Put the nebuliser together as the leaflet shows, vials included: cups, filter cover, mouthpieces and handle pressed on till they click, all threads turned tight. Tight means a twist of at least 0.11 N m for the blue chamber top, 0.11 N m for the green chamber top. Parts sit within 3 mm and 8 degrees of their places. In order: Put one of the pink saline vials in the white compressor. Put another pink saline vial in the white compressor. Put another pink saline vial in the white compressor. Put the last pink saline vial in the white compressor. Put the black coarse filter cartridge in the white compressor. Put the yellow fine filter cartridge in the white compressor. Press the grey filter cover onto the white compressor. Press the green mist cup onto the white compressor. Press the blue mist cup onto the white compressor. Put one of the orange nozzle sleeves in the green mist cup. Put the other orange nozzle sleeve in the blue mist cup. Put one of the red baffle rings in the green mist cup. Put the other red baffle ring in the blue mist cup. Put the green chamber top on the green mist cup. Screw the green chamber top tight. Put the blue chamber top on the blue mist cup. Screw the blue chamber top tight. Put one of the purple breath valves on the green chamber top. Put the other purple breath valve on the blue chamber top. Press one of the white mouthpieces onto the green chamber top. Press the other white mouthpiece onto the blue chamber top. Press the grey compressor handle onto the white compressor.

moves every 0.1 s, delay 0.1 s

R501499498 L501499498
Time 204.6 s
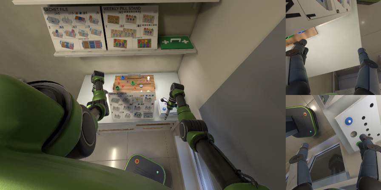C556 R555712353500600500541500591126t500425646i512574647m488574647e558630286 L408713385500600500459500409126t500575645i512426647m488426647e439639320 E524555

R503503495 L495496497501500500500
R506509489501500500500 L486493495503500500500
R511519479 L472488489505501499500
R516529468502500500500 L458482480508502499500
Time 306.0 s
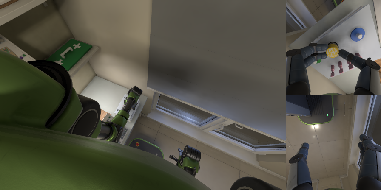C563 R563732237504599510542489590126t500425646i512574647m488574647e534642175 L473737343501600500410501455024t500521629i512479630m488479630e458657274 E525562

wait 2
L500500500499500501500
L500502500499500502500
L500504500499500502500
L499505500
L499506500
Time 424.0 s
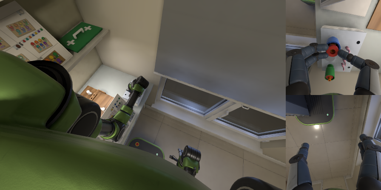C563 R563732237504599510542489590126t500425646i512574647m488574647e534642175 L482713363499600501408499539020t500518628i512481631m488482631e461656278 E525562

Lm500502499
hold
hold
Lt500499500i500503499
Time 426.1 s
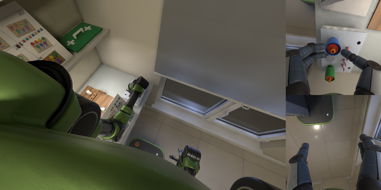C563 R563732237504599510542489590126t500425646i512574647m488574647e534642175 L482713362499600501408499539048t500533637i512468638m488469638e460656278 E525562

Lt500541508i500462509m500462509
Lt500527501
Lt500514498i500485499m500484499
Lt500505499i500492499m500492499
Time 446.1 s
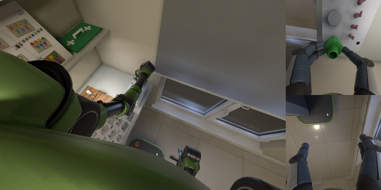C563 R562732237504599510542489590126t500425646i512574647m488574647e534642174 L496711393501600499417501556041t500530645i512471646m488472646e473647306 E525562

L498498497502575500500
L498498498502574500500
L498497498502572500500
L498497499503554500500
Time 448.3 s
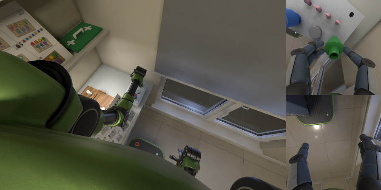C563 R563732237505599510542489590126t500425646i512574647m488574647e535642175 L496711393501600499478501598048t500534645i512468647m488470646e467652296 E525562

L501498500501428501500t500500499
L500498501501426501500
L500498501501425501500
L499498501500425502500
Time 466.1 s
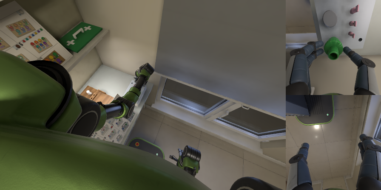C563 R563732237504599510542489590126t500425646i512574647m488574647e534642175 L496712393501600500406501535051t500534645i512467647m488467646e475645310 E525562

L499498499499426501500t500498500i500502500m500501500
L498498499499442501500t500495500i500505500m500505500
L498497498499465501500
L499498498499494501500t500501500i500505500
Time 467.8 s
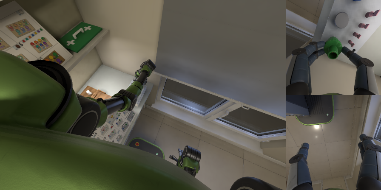C563 R562732237504599510542489590126t500425646i512574647m488574647e534642174 L496712393500600500401500515041t500529645i512471646m488472646e477643313 E525562

L500499499501536500500
L500499499501536500500
L500499498501535500500
L500498499500535500500
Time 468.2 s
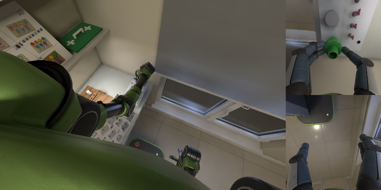C563 R563732237504599510542489590126t500425646i512574647m488574647e534642175 L496712393500600500415500553041t500529645i512472646m488472646e473647306 E525562

L500498499500535500500
L499499499500536499500
L499499498501536499500
L499498498501536499500
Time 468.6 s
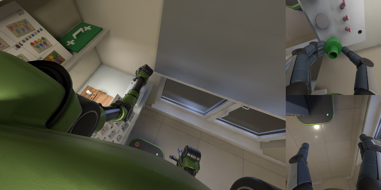C563 R563732237504599510542489590126t500425646i512574647m488574647e534642174 L496712393500600500442500582041t500529645i512472646m488472646e470650300 E525562

L499498498501536500500
L500499499500535500500t500487497i500510498m500510498
L500499499500535500500
L499498499500535499500
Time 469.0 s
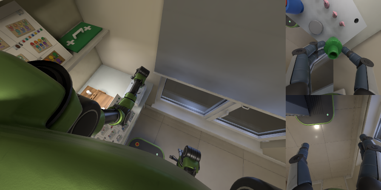C563 R562732237504599510542489590126t500425646i512574647m488574647e534642174 L496712393500600500478500598041t500530645i512472646m488472646e467652296 E525562

L499498499500532499500
L499498499500523499500
Lt500488497m500509498
Li500509498
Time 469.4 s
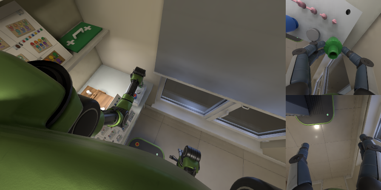C563 R562732237504599510542489590126t500425646i512574647m488574647e534642174 L496712393500600500511500599041t500530645i512472646m488472646e465652294 E525562

hold
L499499499500500500500
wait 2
Lt500490498i500508499m500508498
L499499498t500495499i500504499m500504499
Lt500501500i500499500m500499500
L499499498500496500500t500502500i500498500m500498500
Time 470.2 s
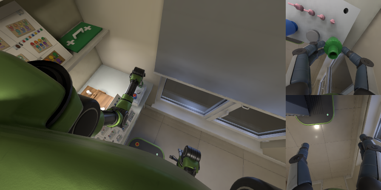C563 R562732237504599510542489590126t500425646i512574647m488574647e534642175 L496712394500600500513500599042t500531645i512471647m488471646e465652294 E525562

L499500498499479500500t500503500i500497500m500497500
L500500498499459500500i500497500m500497500
L500500499500442500500
L500499500501432500500
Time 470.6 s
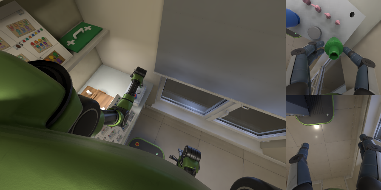C563 R563732237505599510542489590126t500425646i512574647m488574647e534642175 L496712393501600499478501598049t500534645i512468647m488468646e467652297 E525562

L500498501501428501500
L500498501501426501500
L500498501501425501500
L500498500500425501500i500499500m500499500
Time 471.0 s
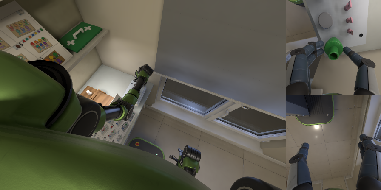C563 R563732237504599510542489590126t500425646i512574647m488574647e534642175 L496712393502600500414501552049t500534645i512468647m488468646e473647306 E525562

L499498500500425501500
L499498500499427501500t500498500i500503500m500502500
L498498499499444502500t500495500i500505500m500505500
L499497499499466501500
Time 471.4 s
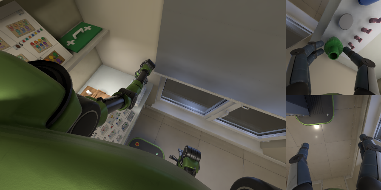C563 R562732237504599510542489590126t500425646i512574647m488574647e534642174 L496712393501600501403501476047t500533645i512469647m488469646e478637320 E525562

Lt500499500i500501500m500501500
L500498499499495500500t500495499i500504499m500503499
Lt500489497i500508498m500507498
Lt500486496i500511497m500510498
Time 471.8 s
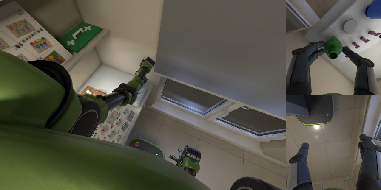C563 R562732237504599510542489590126t500425646i512574647m488574647e534642174 L496712393500600500407500463042t500530645i512471646m488471646e479635323 E525562

hold
L500498499t500486496i500513497m500511497
Lm500511498
hold
L500498499500504500500
L500498499500515500500
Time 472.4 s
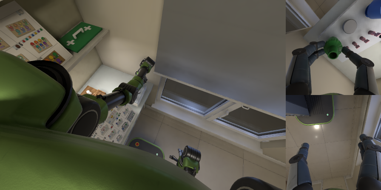C563 R562732237504599510542489590126t500425646i512574647m488574647e534642174 L495712393500600500407500464041t500529645i512472646m488472646e479635322 E525562

L500499499500526500500
L500498499501533500500
L500498499501536500500t500487497i500511498m500510498
L500498499500537500500
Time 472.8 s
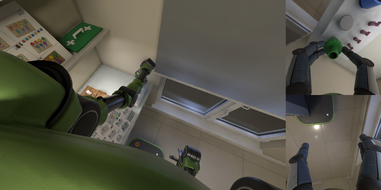C563 R563732237504599510542489590126t500425646i512574647m488574647e534642174 L496712393500600500400500495041t500530645i512472646m488472646e478640317 E525562

L500498499500537500500
L500499499500537500500m500509498
L499499498501537500500t500488497i500510497
L499498498501537500500m500508498
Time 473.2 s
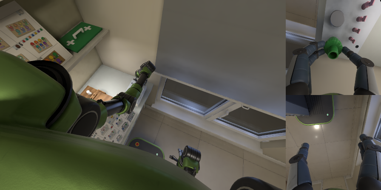C563 R563732237504599510542489590126t500425646i512574647m488574647e534642174 L496712393500600500407500536041t500530645i512472647m488472646e475644310 E525562

L499498498501537500500t500489498
L499498499501537500500i500509498
L499498499501537500500
L499498499500537500500
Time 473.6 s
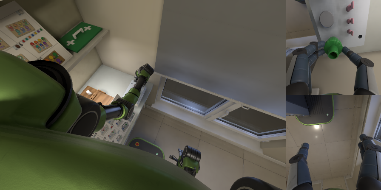C563 R562732237504599510542489590126t500425646i512574647m488574647e534642174 L496712393500600500429500570041t500530645i512472647m488472646e472648303 E525562

L499498499500537500500
L499498499500537500500
L499499498501537500500
L499498498501537500500
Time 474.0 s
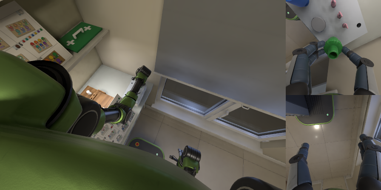C563 R562732237504599510542489590126t500425646i512574647m488574647e534642174 L496712393500600500463500593041t500530645i512472647m488472646e468651298 E525562

L499498498501534499500t500490498i500509498m500507498
L500499499500495500500
Li500507498
Lm500508498
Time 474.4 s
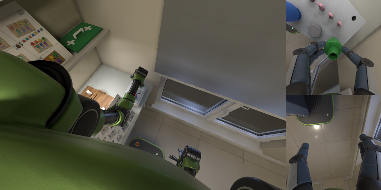C563 R563732237505599510542489590126t500425646i512574647m488574647e535642175 L496712393500600500474500597041t500530645i512473646m488471646e468651297 E525562

hold
hold
L500499499500500500500
hold
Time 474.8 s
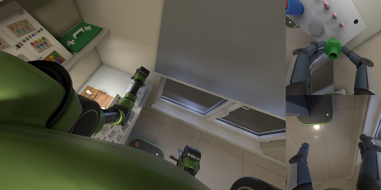C563 R563732237504599510542489590126t500425646i512574647m488574647e534642175 L495712394499600500470500595041t500530645i512473646m488471646e468651297 E525562

hold
hold
L500499499500500500500
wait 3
Lm500509498
Lt500495499i500503499m500504499
Lt500501500i500499500m500499500
Lt500502500i500498500m500498500
Lt500503500i500497500m500497500
Lt500504500i500496500m500496500
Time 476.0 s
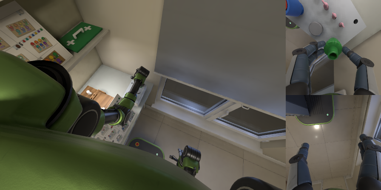C563 R563732237504599510542489590126t500425646i512574647m488574647e534642175 L495712393499600500471500596045t500532645i512471646m488469646e468651297 E525562

hold
Li500496500m500498500
hold
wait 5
L501490499500498499500
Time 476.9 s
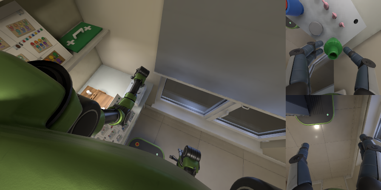C563 R563732237504599510542489590126t500425646i512574647m488574647e534642175 L495712393499600500470500596052t500535645i512466646m488466646e468651297 E525562

L501480500t500504500i500496500m500496500
L500468500
L495461499
L482462496
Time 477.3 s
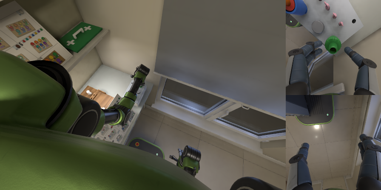C563 R563732237504599510542489590126t500425646i512574647m488574647e534642175 L495704394500600500469500595059t500538645i512463646m488463646e468651297 E525562

L467469494500499500500
L447481491500497500500
L432491488500495500500
L422499485500492500500
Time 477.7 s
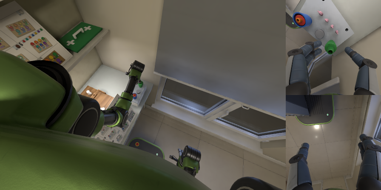C563 R562732237504599510542489590126t500425646i512574647m488574647e534642175 L481696392500600500466500594059t500539645i512463646m488462646e463653293 E525562

L418504482500489500500
L416507480500486500500
L416508478500483501500
L417508476500482501500
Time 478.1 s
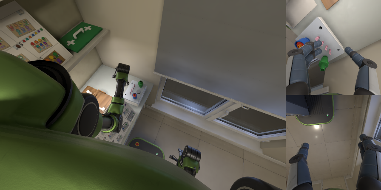C563 R563732237504599510542489590126t500425646i512574647m488574647e535642175 L455698386501600500454500589059t500539645i512463646m488462646e457655285 E525562

L418508475500481501500
L418508473500481501500
L418508471500481501500
L419508469500481501500
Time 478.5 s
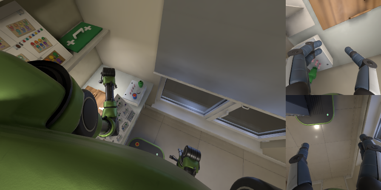C563 R563732237504599510542489590126t500425646i512574647m488574647e534642175 L428701378501600500436500577059t500539645i512463646m488462646e453656280 E525562

L420508467500481501500
L421508465500481501500
L422508464500481501500
L426511464500482501500
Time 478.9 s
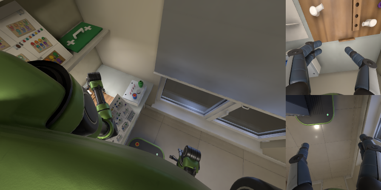C563 R563732237504599510542489590126t500425646i512574647m488574647e535642175 L402704368501600500421500562059t500539645i512463646m488462646e451656278 E525562

L430514464500483501500
L436516465500484501500
L441516467500485501500
L445515467500486501500
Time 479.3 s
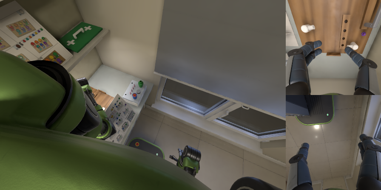C563 R563732237505599510542489590126t500425646i512574647m488574647e535642175 L381709357501600501411500546059t500539645i512463646m488462646e447656279 E525562

L445513467500486501500
L441509462499485501500
L436505457499483500500
L433501453500483500500
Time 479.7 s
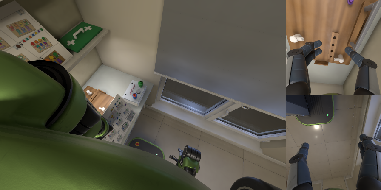C563 R563732237504599510542489590126t500425646i512574647m488574647e535642175 L362712345501600500405500531059t500539645i512463646m488462646e441655281 E525562

L432500450500484501500
L433504448500486501500
L435509448500488501500
L442515451500492501500
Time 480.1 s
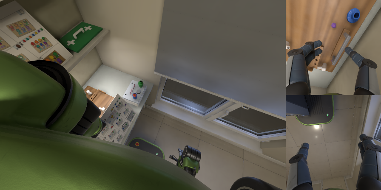C563 R563732237505599510542489590126t500425646i512574647m488574647e535642175 L340714330501600501401501515059t500539645i512463646m488462646e431652283 E525562

L450520456499495501500
L463525466499497501500
L474528476
L486526486
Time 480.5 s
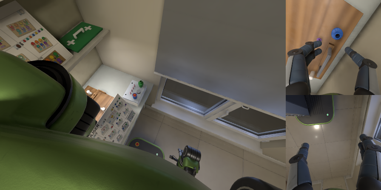C563 R563732237505599510542489590126t500425646i512574647m488574647e535642175 L326721318501600500401501510059t500539645i512463646m488462646e421649283 E525562

L494521493
L499513497
L500506499
hold
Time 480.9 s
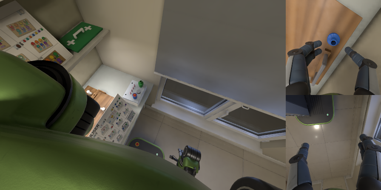C563 R563732237505599510542489590126t500425646i512574647m488574647e535642175 L324727316500600500400500510059t500539645i512463646m488462646e419648283 E525562

hold
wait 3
L502500500
L503499500
hold
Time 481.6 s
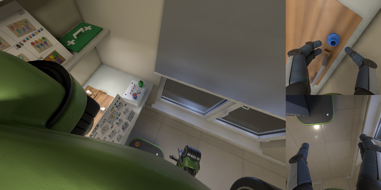C563 R563732237505599510542489590126t500425646i512574647m488574647e535642175 L324727316500600500400500510059t500539645i512463646m488462646e419648283 E525562

L502499500
hold
hold
L499506500
L499514499500501500500
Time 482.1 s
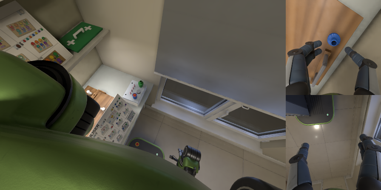C563 R563732237505599510542489590126t500425646i512574647m488574647e535642175 L324728316500600500400500510059t500539645i512463646m488462646e419648283 E525562

L499522499
L500526499
L500528500500501500500
L500527500
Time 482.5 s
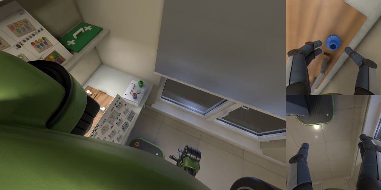C563 R563732237505599510542489590126t500425646i512574647m488574647e535642175 L324736316500600500401500511059t500539645i512463646m488462646e415646285 E525562

L501524500
L501518500
L501511499
L501505499
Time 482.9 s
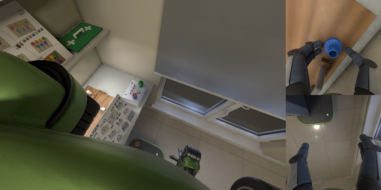C563 R563732237505599510542489590126t500425646i512574647m488574647e535642175 L324743316501600500401501511059t500539645i512463646m488462646e410643286 E525562

hold
Lt500496500i500504500m500504500
Lt500489500i500511500m500511500
Lt500497500i500502500m500503500
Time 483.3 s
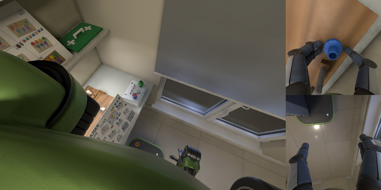C563 R563732237505599510542489590126t500425646i512574647m488574647e535642175 L324743316500600500401500511053t500536645i512466646m488465646e410643287 E525562

Lt500493499i500505500m500505500
Lt500493498i500505499m500505499
Lt500493499
Lt500495499i500505499m500505499
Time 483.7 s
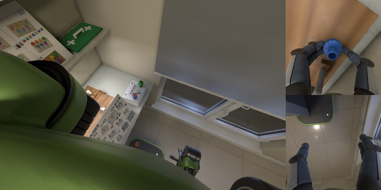C563 R563732237505599510542489590126t500425646i512574647m488574647e535642175 L324743316500600500401500511043t500530644i512470646m488470646e410643286 E525562

L501499500i500505500
hold
Lt500495500
Lt500495499i500505499
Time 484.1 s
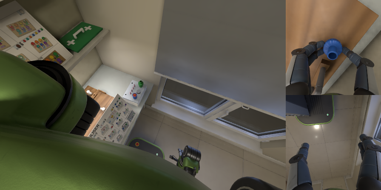C563 R563732237505599510542489590126t500425646i512574647m488574647e535642175 L324743316500600500401500511042t500530645i512470647m488470646e410643287 E525562

hold
hold
L501492500
L501484499
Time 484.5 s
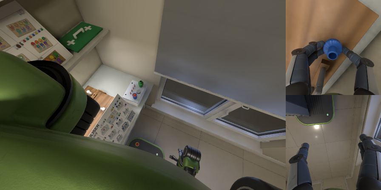C563 R563732237505599510542489590126t500425646i512574647m488574647e535642175 L324743316500600500401500511042t500530645i512470646m488470646e410643286 E525562

L506471496498497498500
L514462493495494495500
L527460495491489492500
L541463502488485489500
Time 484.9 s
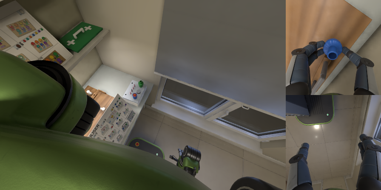C563 R563732237505599510542489590126t500425646i512574647m488574647e535642175 L327733315504600496400505506042t500529645i512470646m488470646e417647284 E525562

L553468517487484488500
L560471533488485488500
L563474547490489491500
L563477556491493494500
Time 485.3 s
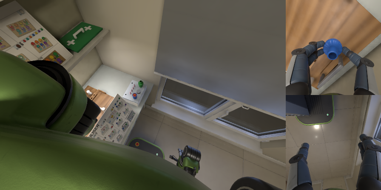C563 R563732237505599510542489590126t500425646i512574647m488574647e535642175 L345723322518597485402516489042t500529645i512470646m488470646e424649288 E525562

L562481561492498498500
L560483565493502501500
L559487567495507504500
L558488568496510506500
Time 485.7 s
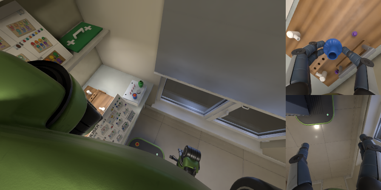C563 R563732237505599510542489590126t500425646i512574647m488574647e535642175 L364718342517596477402515488042t500529645i512470646m488470646e430649295 E525562

L558490567498513508500
L560490565499515510500
L564490561501516511500
L568489557502516511500
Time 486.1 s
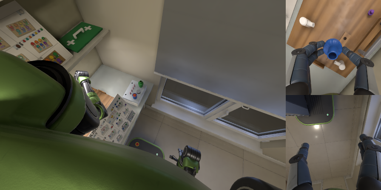C563 R563732237505599510542489590126t500425646i512574647m488574647e535642175 L383715363503596473400504503042t500529645i512470646m488470646e438649302 E525562

L573488549504515510500
L576486542506513509500
L580484532507511507500
L582481523508509506500
